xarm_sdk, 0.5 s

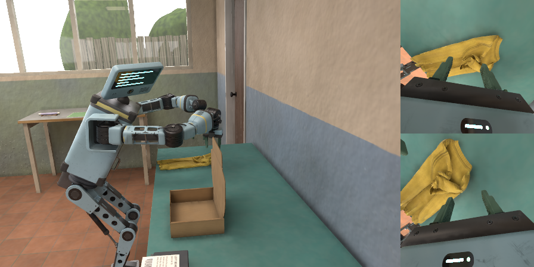R 632 -56 127, 0 18 -98, 93 -35 -6, 64. L 561 96 143, -8 -15 -99, 91 -42 -1, 65. Base. Camera 400 -1762 693, 9 96 -27, 99 -10 -3
right.set_servo_cartesian([632.3, -56.3, 127.1, -176.4, -9.6, 68.8])
right.set_gripper_position(498)
left.set_servo_cartesian([561.2, 95.8, 143.3, -179.6, 9.7, 65.3])
left.set_gripper_position(500)
base.move(0.0, 0.0, 0.0)

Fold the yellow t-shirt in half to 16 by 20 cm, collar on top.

right.set_servo_cartesian([642.0, -45.6, 119.0, -175.8, -12.0, 83.9])
right.set_gripper_position(413)
left.set_servo_cartesian([604.9, 103.8, 131.8, -177.7, 11.9, 83.7])
left.set_gripper_position(408)
base.move(0.0, -0.1, 0.0)
